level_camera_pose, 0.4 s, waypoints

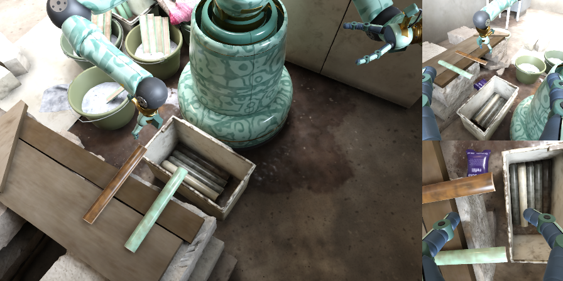R -192 677 404, -30 95 6, 60 14 79, 50, tips 0 -32 97, 0 29 97. L 262 432 444, -98 18 -2, -1 4 100, 83, tips 0 50 96, 0 -49 97. Camera 1136, -3 88 48, 100 3 0
R452669351470595506560514579050t500500500i500500500 L565608361402518498499504600083t500500500i500500500

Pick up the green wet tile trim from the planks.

R457677343452587493520519596054t500499500i500503500 L566608361402518498499504600083
